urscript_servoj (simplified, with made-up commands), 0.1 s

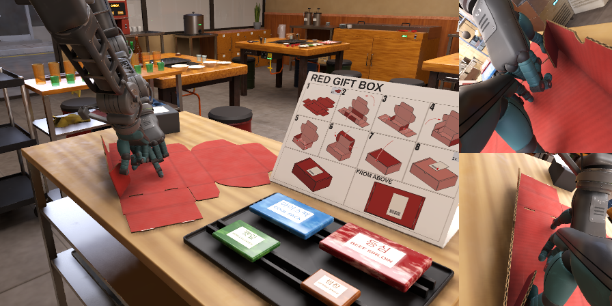R joints -20 84 -54 124 28 -17 -5, 139 -309 851, -8 -19 -98, 34 92 -21, 28, tips 16 17 107, 16 77 108, 6 43 75, -10 41 66. L joints 13 -1 -85 82 -1 -48 5, 206 -233 834, 19 2 -98, -17 99 -1, 71, tips 16 13 122, 16 -102 125, 6 -44 74, -10 -40 66. Torso joints 531. Base. Camera 156 -1242 1262, 23 90 -37, 97 -25 -1
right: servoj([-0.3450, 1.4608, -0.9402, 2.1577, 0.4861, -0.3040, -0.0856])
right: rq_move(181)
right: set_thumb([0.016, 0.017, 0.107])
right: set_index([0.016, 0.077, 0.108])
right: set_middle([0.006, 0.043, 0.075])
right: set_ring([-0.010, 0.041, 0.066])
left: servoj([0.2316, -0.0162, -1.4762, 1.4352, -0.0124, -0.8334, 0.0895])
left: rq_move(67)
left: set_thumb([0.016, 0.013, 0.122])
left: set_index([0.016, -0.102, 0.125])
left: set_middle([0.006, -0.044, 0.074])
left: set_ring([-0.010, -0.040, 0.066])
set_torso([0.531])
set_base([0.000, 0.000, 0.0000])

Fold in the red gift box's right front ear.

right: servoj([-0.2768, 1.4161, -1.0425, 2.1283, 0.6238, -0.2954, -0.3829])
right: set_thumb([0.017, 0.017, 0.106])
left: servoj([0.2259, -0.0101, -1.4813, 1.4150, -0.0176, -0.8217, 0.0916])
left: rq_move(107)
left: set_thumb([0.020, 0.007, 0.123])
left: set_index([0.019, -0.092, 0.128])
set_base([0.000, 0.000, -0.0002])
